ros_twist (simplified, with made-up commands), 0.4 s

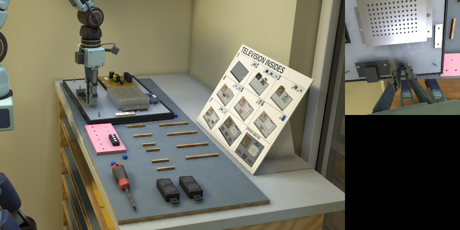R 364 143 63, 0 0 -100, 22 -98 0, 12. Base. Camera 57 -1533 644, 32 88 -35, 95 -32 4

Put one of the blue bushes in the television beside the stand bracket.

twist: {linear: {x: 0.000, y: 0.001, z: -0.014}, angular: {x: 0.00, y: 0.00, z: 0.00}}
gripper: {position: 0.008}
cmd_vel: {linear: {x: 0.000, y: 0.000}, angular: {z: 0.000}}
